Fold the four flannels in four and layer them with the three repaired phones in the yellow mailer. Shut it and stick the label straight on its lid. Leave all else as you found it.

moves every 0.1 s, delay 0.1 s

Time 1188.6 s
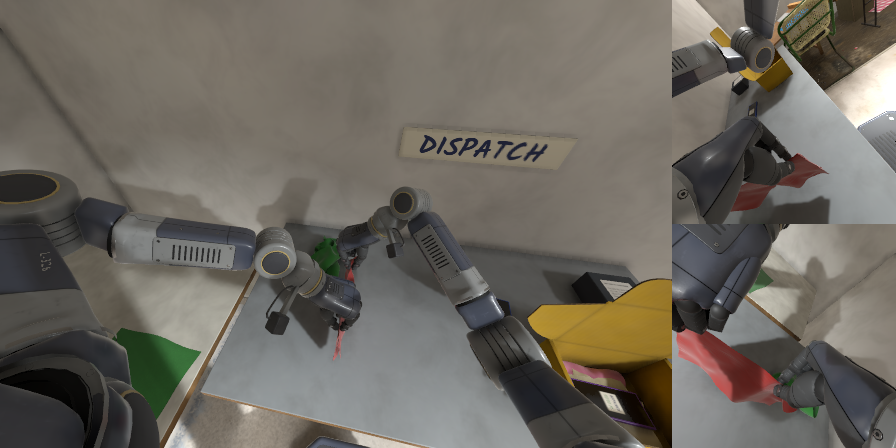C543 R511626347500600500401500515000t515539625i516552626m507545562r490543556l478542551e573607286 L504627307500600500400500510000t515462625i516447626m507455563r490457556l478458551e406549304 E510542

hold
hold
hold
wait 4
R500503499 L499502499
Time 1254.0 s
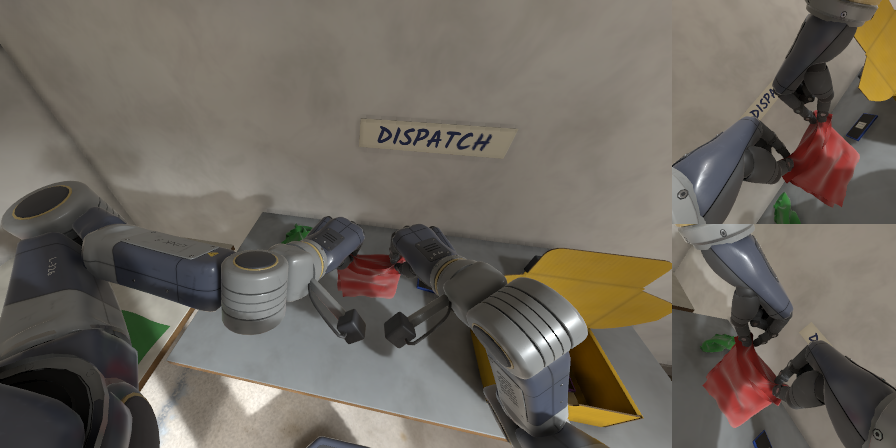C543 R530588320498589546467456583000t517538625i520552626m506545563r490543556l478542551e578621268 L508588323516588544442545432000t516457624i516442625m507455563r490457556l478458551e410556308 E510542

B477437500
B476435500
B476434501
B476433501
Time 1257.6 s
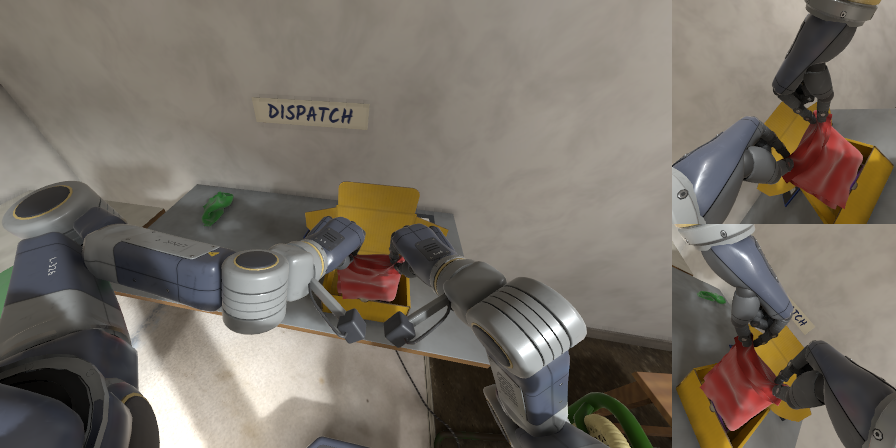C543 R530588320498589546467456583000t517538625i520552626m506545563r490543556l478542551e578621268 L508588323516588544442545432000t516457624i516442625m507455563r490457556l478458551e410556308 E510542

hold
R500499503 L500499503
R501498507 L500498508
R501498512501500500500 L501497512501500500500
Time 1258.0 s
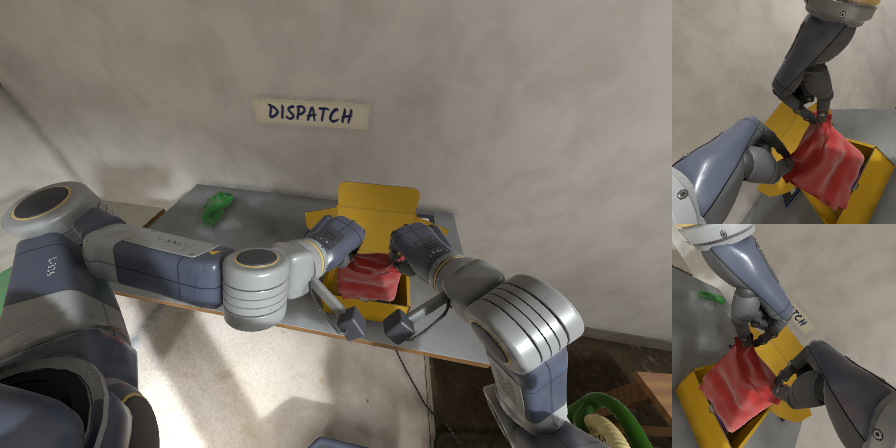C542 R530588322498589546466456583000t517538625i520552626m506545563r490543556l478542551e578621269 L508588325516588544442545432000t516457624i516442625m507455563r490457556l478458551e409556308 E510542

R501498515 L501497515
R502498516501501500500 L501499517
R502499517 L502500517501501500500e496503497
R503504517 L503504517e497502498
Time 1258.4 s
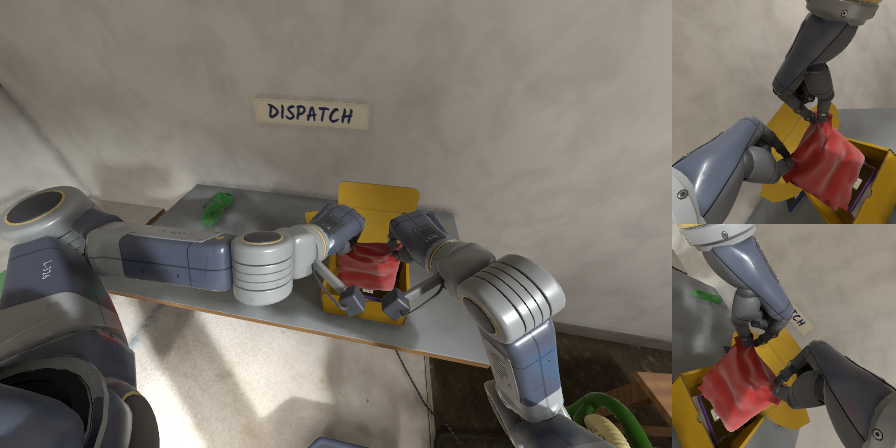C543 R531588329498588547467455583000t517538625i520552626m506545563r490543556l478542551e579620270 L509588332516588545442545432000t516457624i516442625m507455563r490457556l478458551e408557307 E510542

R504509516 L503508516500500500500
R504513513500500500500 L503512513499500500500
R502515509499500500500 L503514509499500500500
R501516504 L501516504499500500500
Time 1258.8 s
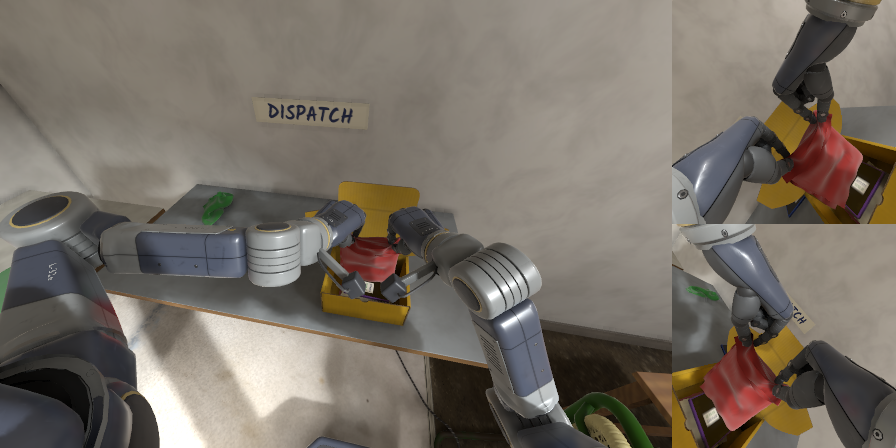C543 R532592335498589546467456583000t517538625i520552626m506545563r490543556l478542551e579622267 L510592338516588544442544432000t516457624i516442625m507455563r490457556l478458551e407559307 E510542

R501516500499500500500 L500516500499500500500
R500517498 L499517498499500500500e500510499
R500518497499500500500 L500518497499500500500e500511499
R500519497e495509478 L500518497499500500500e500513499
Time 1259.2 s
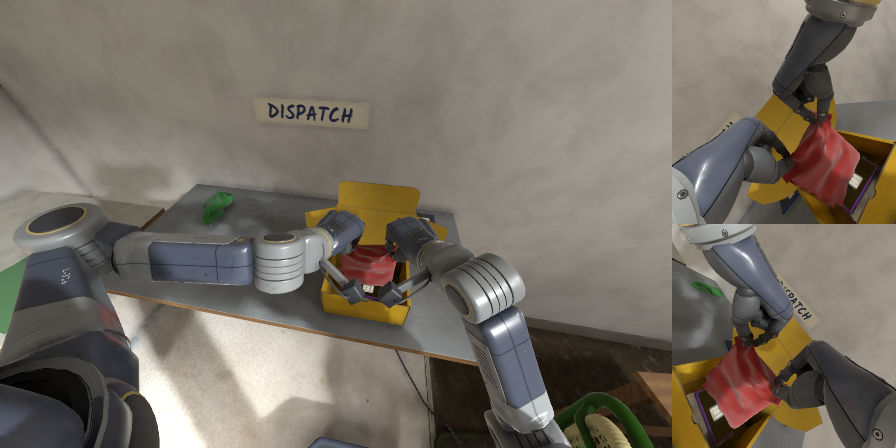C543 R532599336498589545467457584000t517538625i520552626m506545563r490543556l478542551e577626261 L510599339516589542442543431000t516457624i516442625m507455563r490457556l478458551e408563307 E510542

R500518496499500500500 L500518496499500500500e501513499
R499516496 L499516496499500500500e499511498
R499510497 L499510497499500500500
R500505498 L499505497
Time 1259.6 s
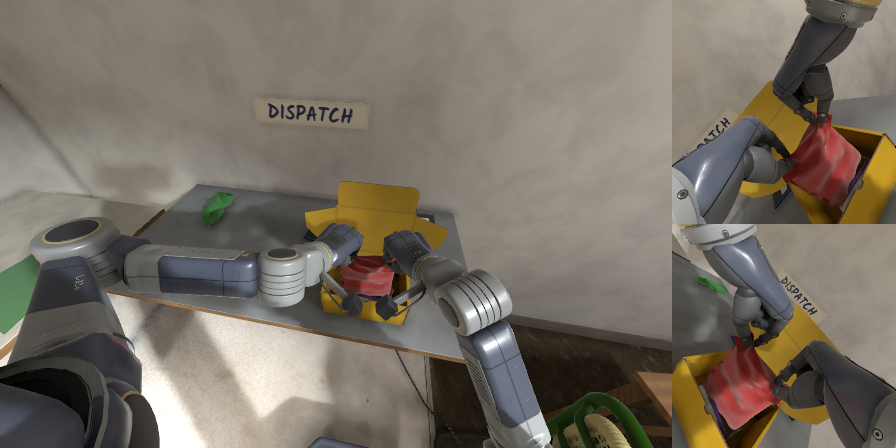C543 R532607335498590543467458585000t517538625i520552626m506545563r490543556l478542551e575631252 L510607338516590541442542431000t516457624i516442625m507455563r490457556l478458551e407570306 E510542

L500501498
hold
hold
hold
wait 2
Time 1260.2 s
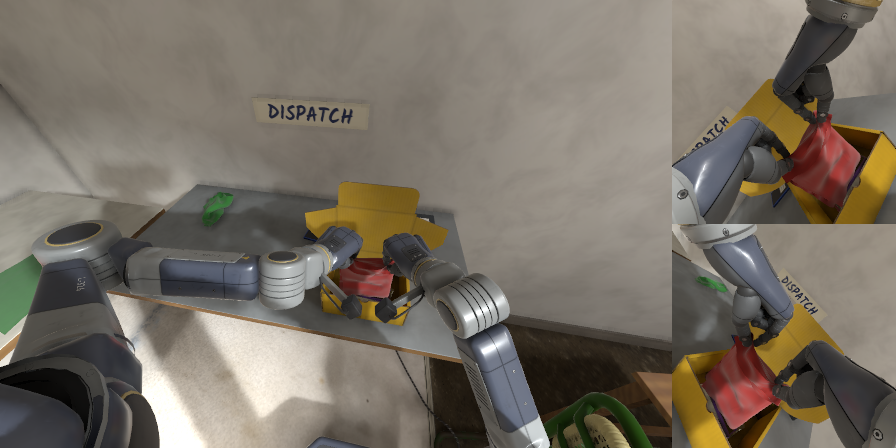C543 R532608334498590543467458585000t517538625i520552626m506545563r490543556l478542551e574631250 L510608338516590541442542430000t516457624i516442625m507455563r490457556l478458551e407571306 E510542

hold
hold
R500501496 L500501497
R500503494 L499503494
R499505492499500501500 L499505492
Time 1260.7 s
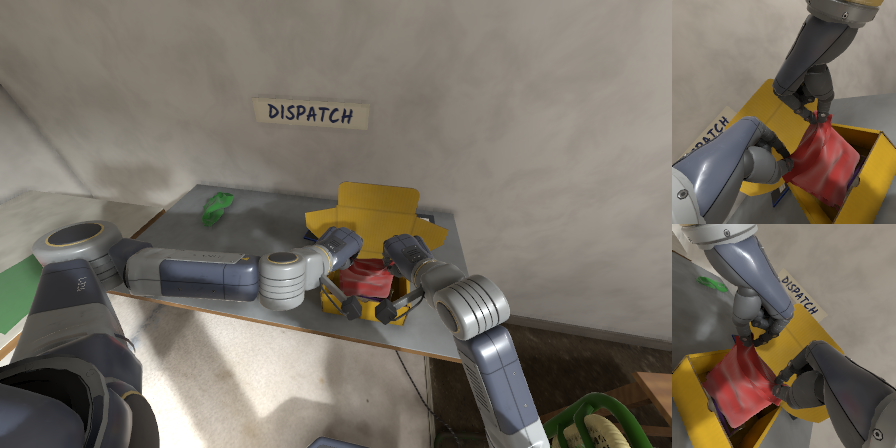C543 R532609333498590543467458585000t517538625i520552626m506545563r490543556l478542551e573632248 L510609337516590541442542431000t516457624i516442625m507455563r490457556l478458551e407571306 E510542

R499507492 L499507492499500500500
R499509493499500500500 L499509493
R499510494 L499510494
R500512498 L500511497
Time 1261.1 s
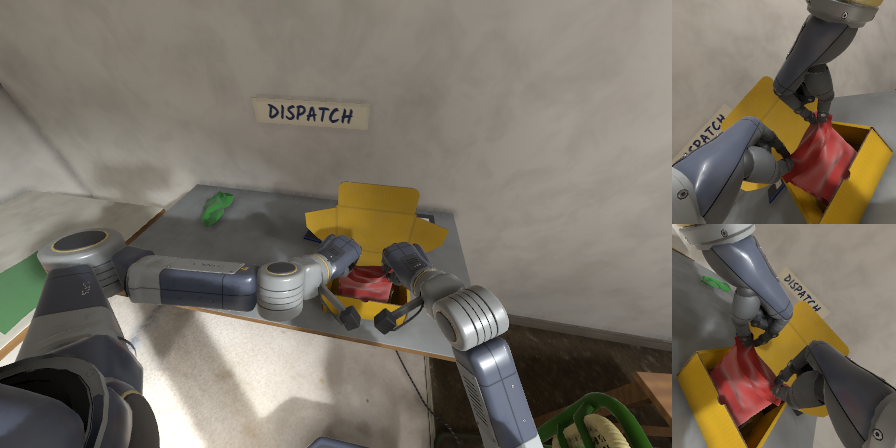C542 R531613331497591542467459585000t517538625i520552626m506545563r490543556l478542551e570634243 L509613334516590540442541430000t516457624i516442625m507455563r490457556l478458551e407575305 E510542

R501513501 L501512501499500500500
R502511505 L501511505e501502500
R502508508 L501509509
R503505512 L502506512501500500500
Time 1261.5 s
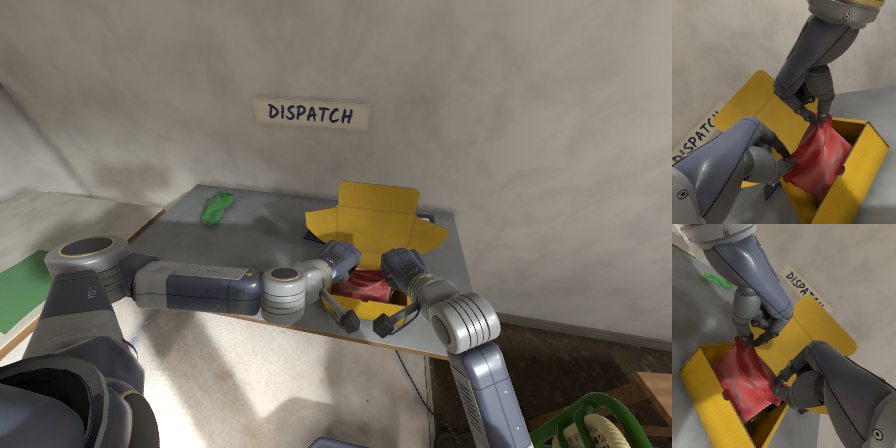C542 R532617333497591542467460585000t517538625i520552626m506545563r490543556l478542551e568635239 L510617336516591539442541430000t516457624i516442625m507455563r490457556l478458551e407577305 E510542

R503503514 L503503513
R503502514501500500500 L503501514501500500500
R503502514 L503501514
R503503513 L503503513502500500500
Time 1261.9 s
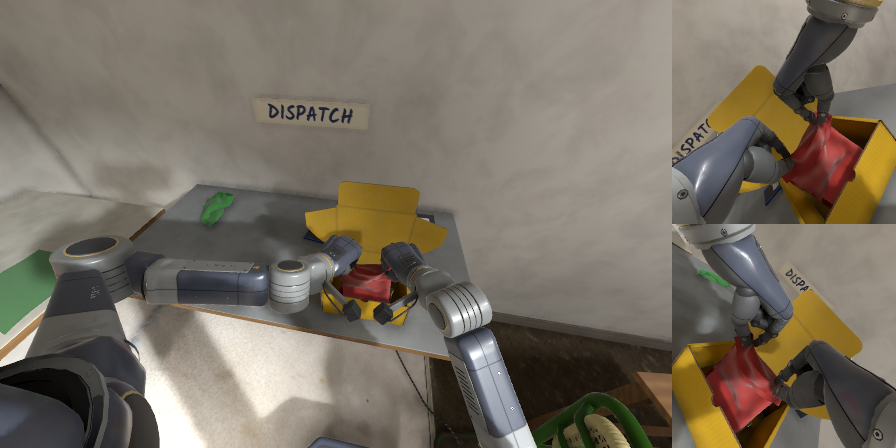C543 R533619340497590542467459585000t517538625i520552626m506545563r490543556l478542551e570634243 L511619343516590540442541430000t516457624i516442625m507455563r490457556l478458551e408577305 E510542

R503505512502500500500 L503505513e503502502
R503506511 L502506512501500500500e503501502
R502507511502500499500 L502507511501500500500e503504501
R502508511 L502508510502500500500e503507500
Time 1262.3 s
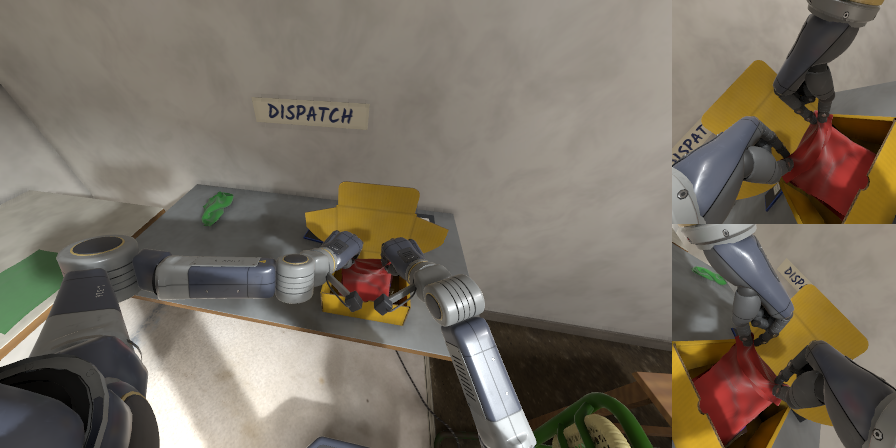C543 R534622345497590544467458584000t517538625i520552626m506545563r490543556l478542551e571633244 L512621348516590541442542431000t516457624i516442625m507455563r490457556l478458551e409578306 E510542

R502509511501500500500 L502509510e503507500
R503509511502500500500 L502509511502500499500e503506500
R503509510 L503509511e504508500
R502510510 L502509510e504507500
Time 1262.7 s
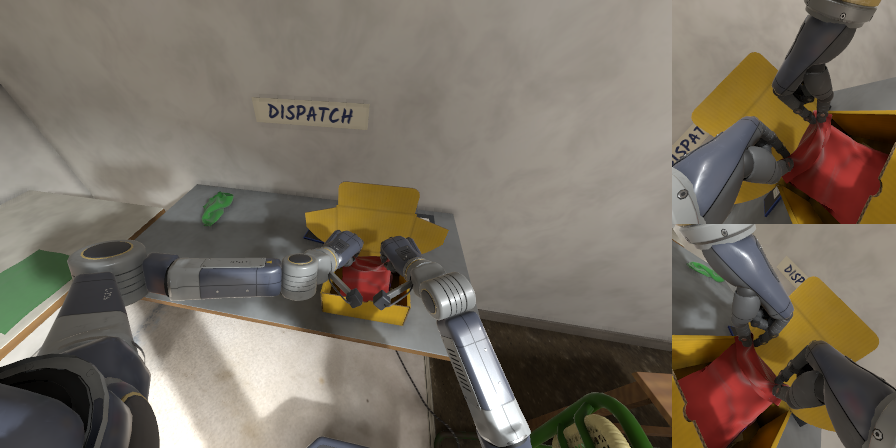C543 R535626350498589546467456583000t517538625i520552626m506545563r490543556l478542551e572633245 L513626354516588544442544432000t516457624i516442625m507455563r490457556l478458551e411581306 E510542

R502509510501500500500 L502509510501500500500e505506501
R502509510502500500500 L502509510502500500500e504508500
R503509510 L502509509e504508500
R502508509501500500500 L502508509e504507500
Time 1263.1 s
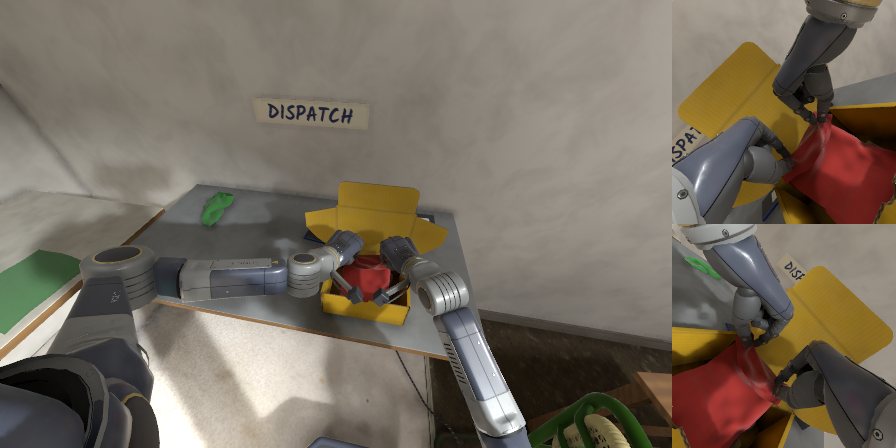C543 R536631356498588547467455583000t517538625i520552626m506545563r490543556l478542551e572633246 L514631359516588545442545433000t516457624i516442625m507455563r490457556l478458551e413585306 E510542

R502508508502500500500 L502508508501500499500e504506500
R502508507 L501508507
R501507505 L501506506501500500500
R501504504 L501504504501500500500
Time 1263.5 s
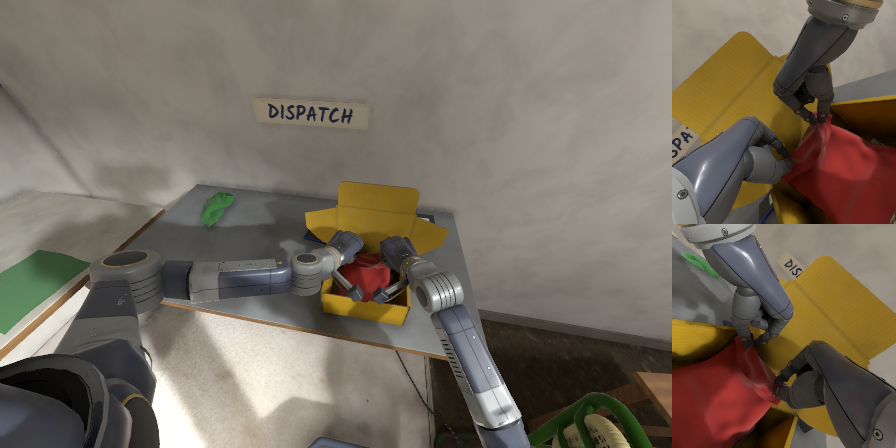C543 R536634359498587549467454582000t517538625i520552626m506545563r490543556l478542551e572632246 L514634363517587546442546433000t516457624i516442625m507455563r490457556l478458551e414587306 E510542

R501503502 L501503502
R501501500501500499500 L500501501501500500500
R500500499
L500499499
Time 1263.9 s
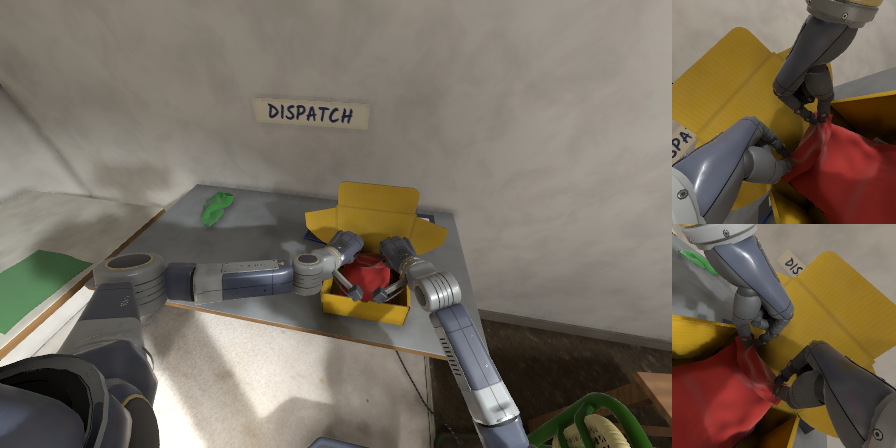C543 R537635361499587549466453582000t517538625i520552626m506545563r490543556l478542551e573632247 L514635364517587547442547434000t516457624i516442625m507455563r490457556l478458551e415588305 E510542

hold
hold
R501500500 L500500499
R501501500 L500501500
R501502501499500500500 L501503501
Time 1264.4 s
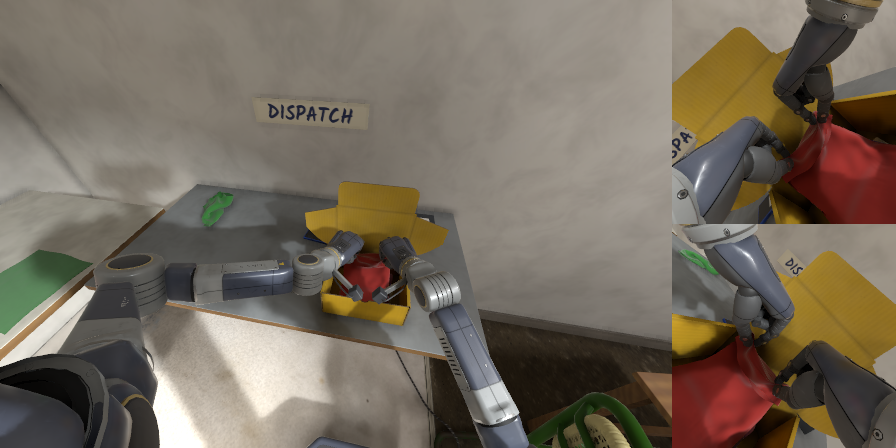C543 R537636361499587549466453582000t517538625i520552626m506545563r490543556l478542551e573632247 L514635364517587547442547434000t516457624i516442625m507455563r490457556l478458551e415588305 E510542

R501504501 L501503501499500501500
R501505502 L500504501
R500505501 L500505501
R500505501499500499500 L500506501499501500500
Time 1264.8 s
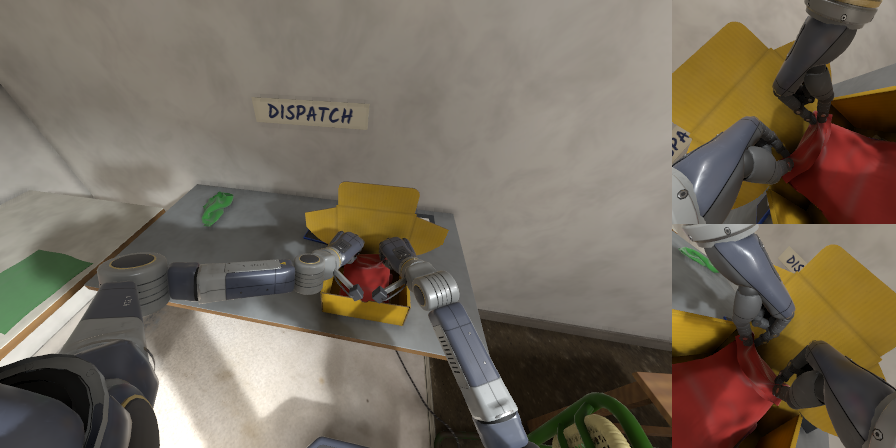C543 R537638362499587548466454582000t517538625i520552626m506545563r490543556l478542551e573632247 L515638365516587546442546433000t516457624i516442625m507455563r490457556l478458551e415589306 E510542

R500506500 L500506501499501501500
R500506500499499500500 L500506500
R500506499499499500500 L501506499499500501500
R501506499497500500500 L500506499498500501500
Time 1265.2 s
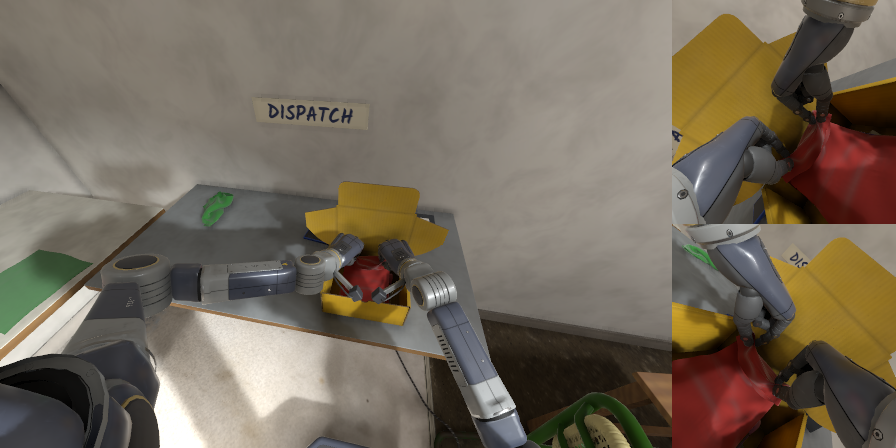C543 R537640362499588547466456583000t517538625i520552626m506545563r490543556l478542551e573632248 L515641365516588545441545433000t516457624i516442625m507455563r490457556l478458551e416589306 E510542

R500506498496500500500 L500505499496500501500
R500505497495500500500 L500505497495501501500
R500505496494499500500 L499505496495501502500
R499505495494499501500 L499505495495500502500e503487507
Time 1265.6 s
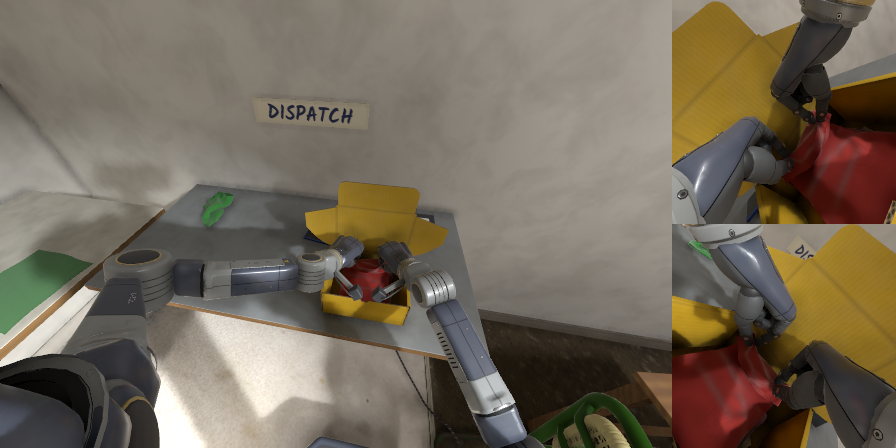C543 R537643361499591541465461585000t517538625i520552626m506545563r490543556l478542551e574631249 L515643365514591539439539431000t516457624i516442625m507455563r490457556l478458551e417588307 E510542

R499505494495500501500 L499505494495500502500
R499505494495500500500 L499505494494500502500
R499504494494499500500 L499504494494501502500
R500503494494499501500 L499503494495501501500
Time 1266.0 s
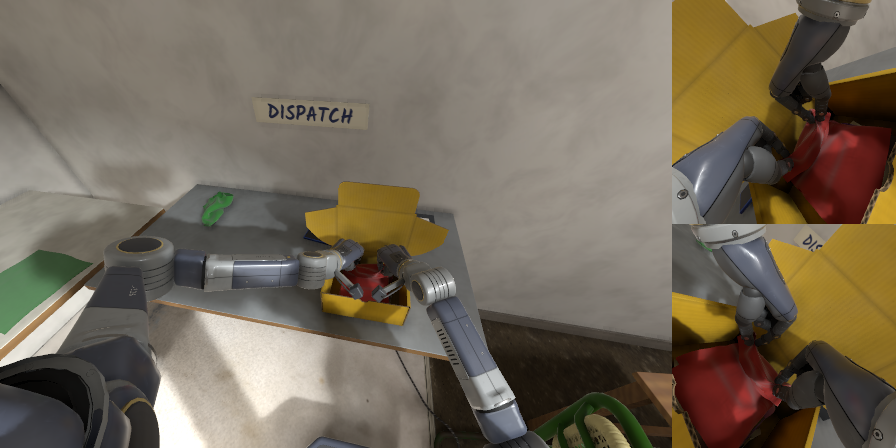C543 R536646359498594533465468588000t517538625i520552626m506545563r490543556l478542551e574631250 L514646362512594531438531428000t516457624i516442625m507455563r490457556l478458551e418583310 E510542

R500503494494500501500 L499503494494500501500
R499503494494500501500 L499503493494500502500
R499503493494499500500 L499503493494501502500
R499503493494499500500 L499503493494501502500
